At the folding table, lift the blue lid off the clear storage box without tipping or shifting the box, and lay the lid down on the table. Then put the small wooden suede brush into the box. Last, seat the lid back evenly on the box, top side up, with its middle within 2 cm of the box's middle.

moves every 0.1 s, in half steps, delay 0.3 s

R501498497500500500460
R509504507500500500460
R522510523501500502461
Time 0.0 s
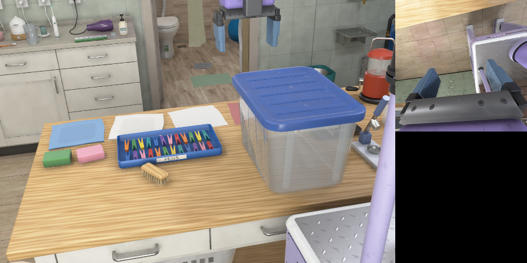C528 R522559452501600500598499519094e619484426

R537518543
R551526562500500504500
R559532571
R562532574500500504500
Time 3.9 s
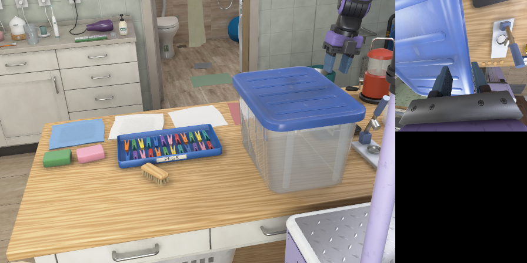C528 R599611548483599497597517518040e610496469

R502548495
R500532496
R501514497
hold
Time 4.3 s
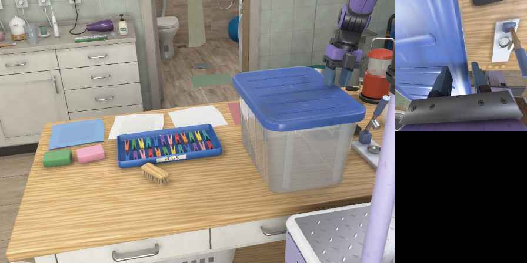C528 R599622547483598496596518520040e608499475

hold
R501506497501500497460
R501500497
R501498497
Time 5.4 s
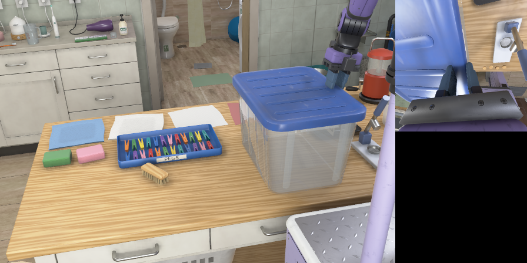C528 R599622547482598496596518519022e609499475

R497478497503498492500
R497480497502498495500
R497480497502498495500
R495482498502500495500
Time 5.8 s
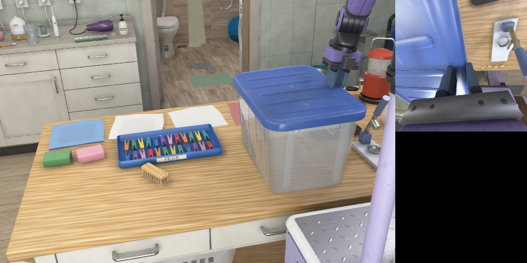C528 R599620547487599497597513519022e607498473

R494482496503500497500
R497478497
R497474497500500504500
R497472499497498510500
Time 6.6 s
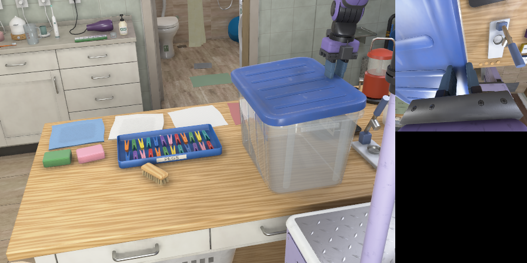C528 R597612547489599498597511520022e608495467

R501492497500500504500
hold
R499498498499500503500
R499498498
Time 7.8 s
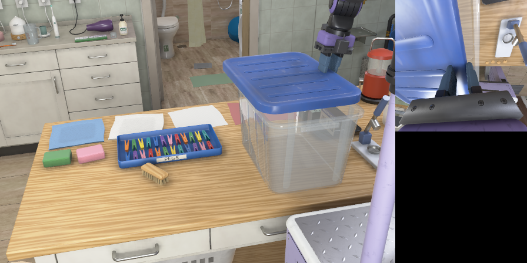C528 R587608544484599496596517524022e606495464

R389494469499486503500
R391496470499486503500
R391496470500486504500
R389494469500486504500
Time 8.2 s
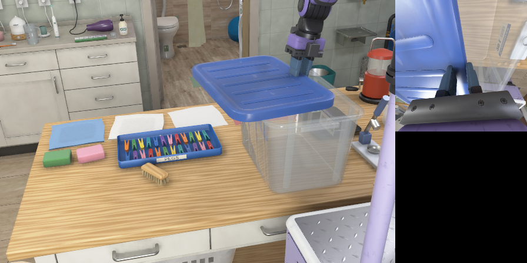C528 R563608538484599494593517533022e599496462

R393494470499488503500e450520494
R391496470499488503500e447522496
R389496471501486502500e450524499
R389496471501486502500
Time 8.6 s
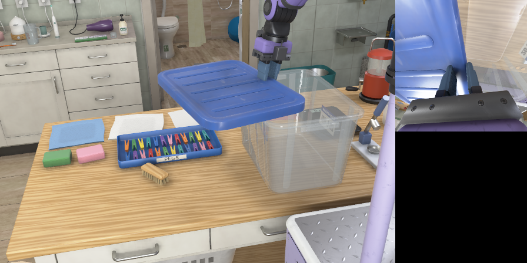C528 R539608532484598492589517542022e589500461

R391496470500486504500
R393494470500486504500
R389494469499488503500
R391496470499488503500
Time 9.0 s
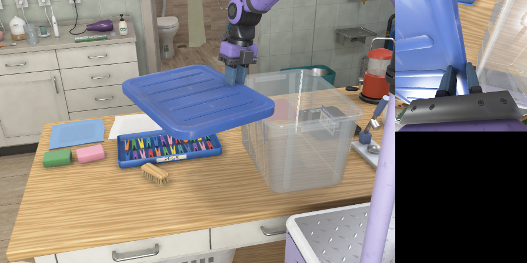C528 R515608526486599492585516551022e578505461

R394496471499486503500
R391494470499486503500
R391496470499486503500
R391500470500488504500e436562502
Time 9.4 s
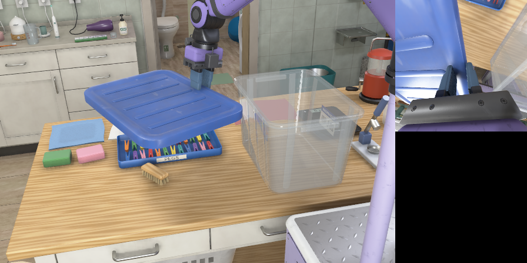C528 R492608520487599490579517559022e566514461

R391506470500488504500
R396520471499488503500
R401536473499488503500
R413558477499488503500
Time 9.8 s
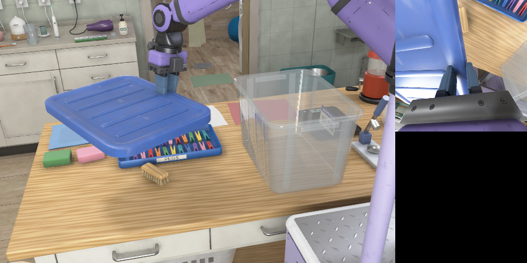C528 R468608514487599489573517566022e552527461

R427574480499490503500
R449590486497494503500
R466600490497496503500
R483608496499498503500
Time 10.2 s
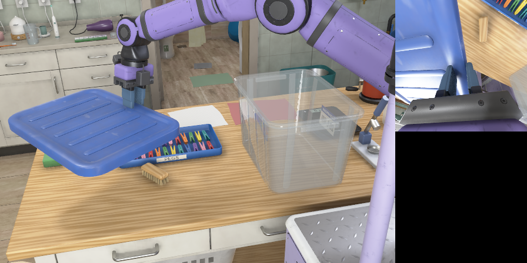C528 R445621509489599488566517573022e539547464

R492608497
R499608498
R502606499
R504608499
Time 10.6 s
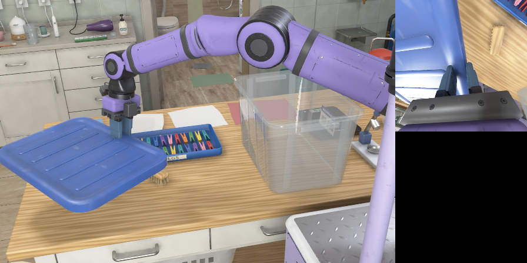C528 R440642507489599487565517574022e533562466

R504600499
R504580499
R502560499
R501536497
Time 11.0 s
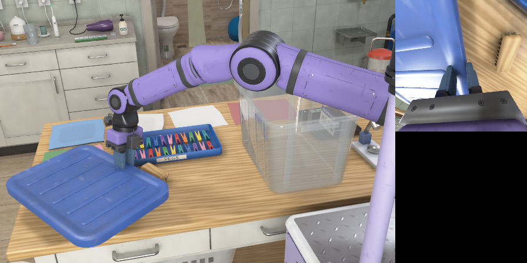C528 R440666507488599487565517574022e530576468

R501524497
R501510497
hold
hold
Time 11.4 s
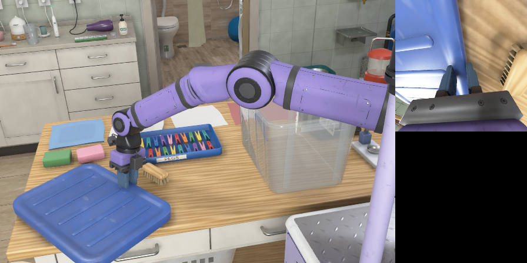C528 R440679507489599487565517574022e529584469

R502500499500500500518e498506494
R502494499
R501480497
R503460501
R505438502
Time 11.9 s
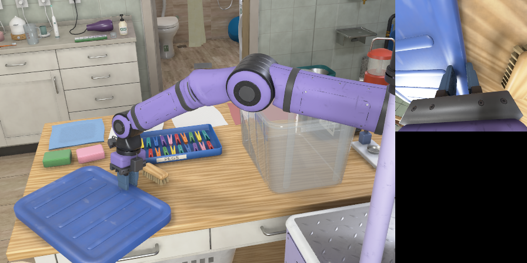C528 R440679507489599487565517574033e528584468

R514426507502500499500
R536434524507504495500
R558460542511506489535
R566488551513508488500
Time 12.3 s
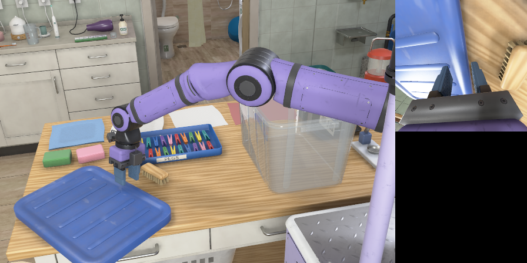C528 R440669508489599487565517574040e530575468

R565506549513508488500
R555512540511506489500
R536506526508504493500
R520502513
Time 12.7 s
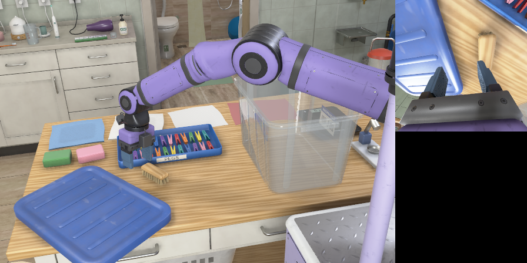C528 R454664518496600497570505571075e533566468

hold
hold
R501498497
hold
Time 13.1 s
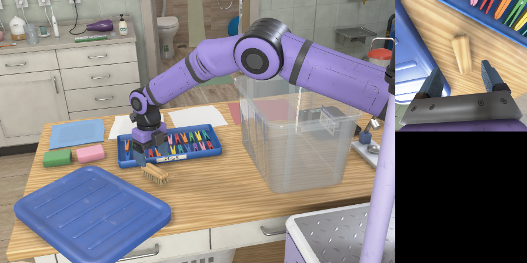C528 R459665522500600500571500570075e533565469

hold
R504498499
hold
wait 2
R502514499
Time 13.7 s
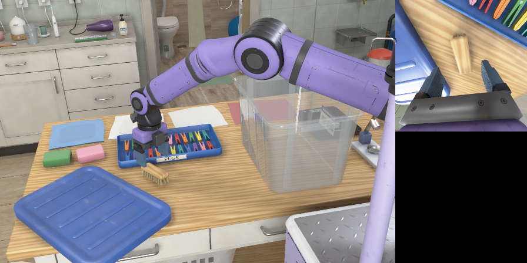C528 R459665522500600500571500570075e533565469

R502532499
R504546499
R501548497
R502548499
R502538499
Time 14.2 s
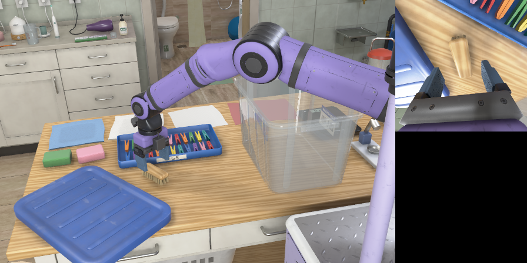C528 R459673522500600500571500570075e532569470

R502520499
hold
hold
R502496499500500500460
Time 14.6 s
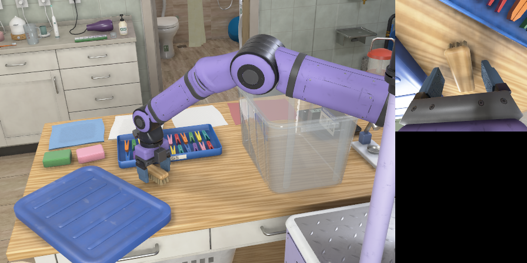C528 R459680522500600500571500570075e531575471

R502496499500500500460
R504498499500500500460
R504498499500500500460
R501498497500500500490
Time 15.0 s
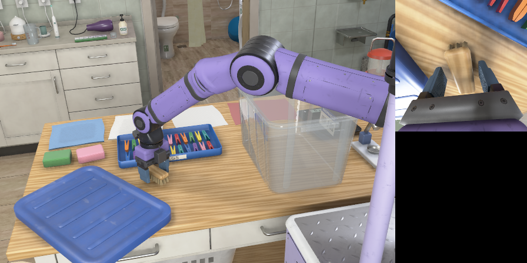C528 R459680522500600500571500570044e531575471

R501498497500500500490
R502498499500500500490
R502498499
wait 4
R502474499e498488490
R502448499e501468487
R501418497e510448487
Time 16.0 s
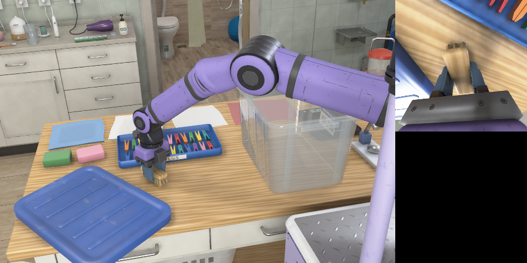C528 R459680522500600500571500570035e531575471

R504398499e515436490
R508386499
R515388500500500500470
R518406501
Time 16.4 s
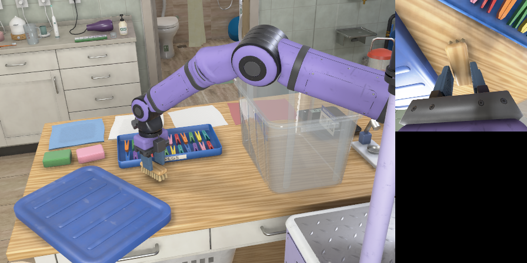C528 R459662522500600500571500570025e533564468

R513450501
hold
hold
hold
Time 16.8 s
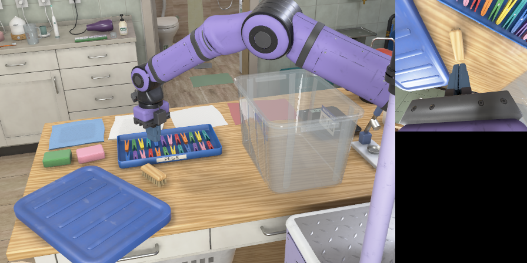C528 R462647523500600500571500570000e537552466

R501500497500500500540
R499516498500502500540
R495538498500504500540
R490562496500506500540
